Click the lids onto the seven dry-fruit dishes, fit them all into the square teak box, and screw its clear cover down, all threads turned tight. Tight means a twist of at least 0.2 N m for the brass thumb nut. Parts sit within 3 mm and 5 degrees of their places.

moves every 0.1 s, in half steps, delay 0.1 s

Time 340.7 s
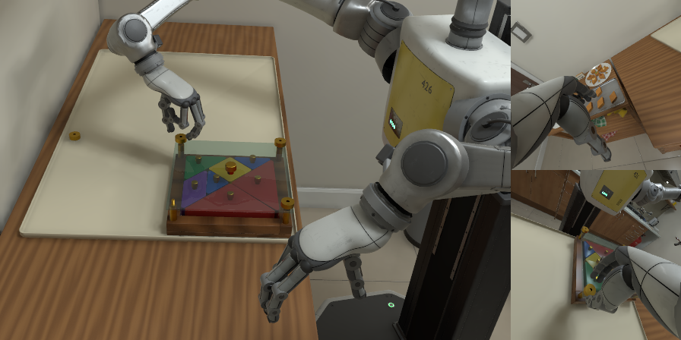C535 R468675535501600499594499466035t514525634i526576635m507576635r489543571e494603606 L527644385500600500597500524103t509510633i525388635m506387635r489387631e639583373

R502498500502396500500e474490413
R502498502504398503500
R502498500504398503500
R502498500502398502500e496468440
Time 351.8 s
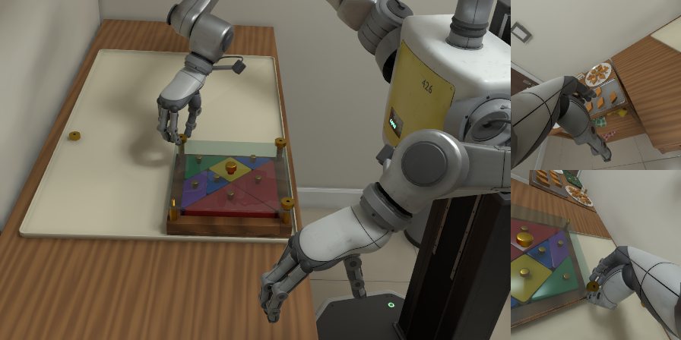C535 R468679535500600500432500427019t516533634i525568635m507569635r489543570e512588626 L527644385500600500597500524103t509510633i525388635m506387635r489387631e639583373

R504498499500578500500t502524491i498487496m499485494r500500497e471502465
R502498498500594500500t502522492i498488496m499486494r500500497
R500498498502602502500t501520493i498489497r500500497
R500498498502604502500t501519494i498490497m500489496r500501497e443496402
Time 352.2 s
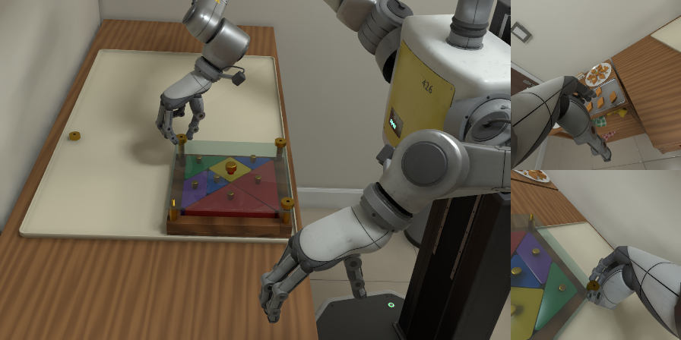C535 R468679535500600499404500472017t516535633i526568635m506568635r489543566e507588619 L527644385500600500597500524103t509510633i525388635m506387635r489387631e639583373

R500498500502604502500t501517494i498491497m500490496r500501497
R502498500502604500500t501516495i499493498m500491497r500501497
R502498500502604500500t500514496i499494498m500492497e462504400
R502498502502604500500t500514496r500501498
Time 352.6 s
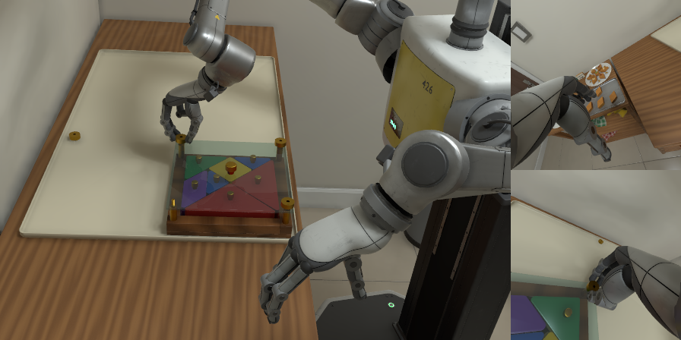C535 R468679535499600499412500548017t516534634i526567635m506567635r489544563e496588599 L527644385500600500597500524103t509510633i525388635m506387635r489387631e639583373

R502498502502606500500t500513496m500493497e474522427
R502498502502606498500t500513496i499495498r500502499
R502498502502602498500t500513496e483524455
R504498503500602500500t500513496e490508460
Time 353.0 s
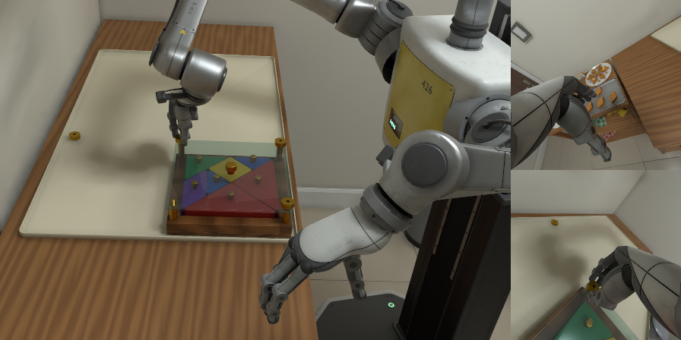C535 R468679534500600501473499596018t516533634i526568635m506567635r489546561e490592584 L527644385500600500597500524103t509510633i525388635m506387635r489387631e639583373

R504498503500602500500t500515496i499494499e494510477
R502498502500602500500t501517495i498493498m500492497
R502498502500602500500t501517495i498492498
R503498505498602500500t500515495e495530528
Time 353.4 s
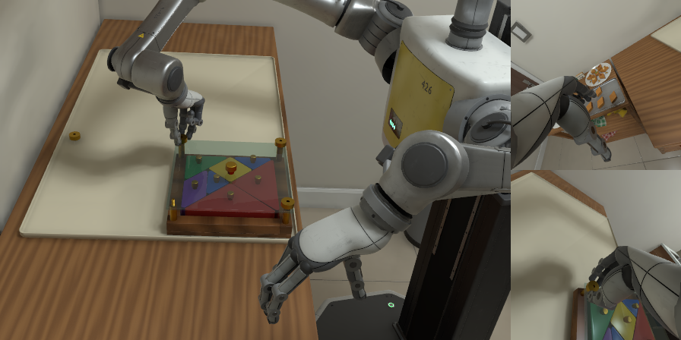C535 R468679534500600501549499587017t516534634i526568635m506567635r489547560e488595579 L527644385500600500597500524103t509510633i525388635m506387635r489387631e640583373

R503498505498602500500t500514496i499493498m500493497
R504498503500602500500t500514496i499494498
R504498503498602500500t500513496
R504500503498602502500t500513496i499495498m500494497
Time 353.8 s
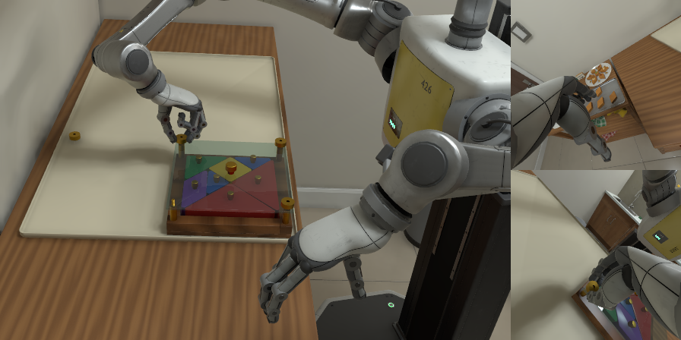C535 R468679534501600501596499528018t516533634i526567635m507567635r489547560e488601588 L527644385500600500597500524103t509510633i525388635m506387635r489387631e640583373

R504498503498602502500t500513496m500495498
R504498503498602502500t500514496
R504498503498602502500t500516495i498495499m500494498
R504498503498604502500t501517494i498494498m500493497
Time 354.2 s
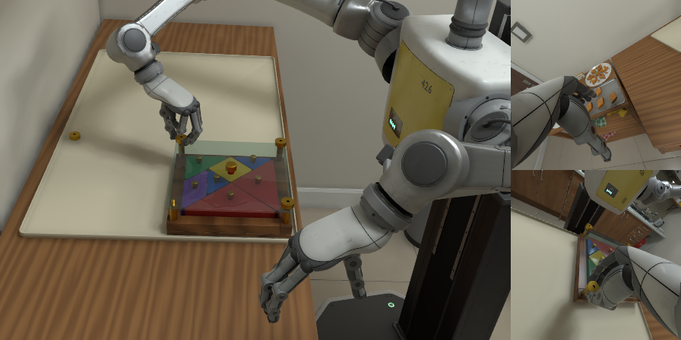C535 R468679535501600501588500452018t516533634i526567634m507567635r489547560e494603605 L527644385500600500597500524103t509510633i525388635m506387635r489387631e640583373

R506498503498604502500t501517495
R506498501498598502500t500516495
R504498501498580502500t501518495i499493498m500492497
R504498501496560501500t500512497i499495499m500495498e530474527
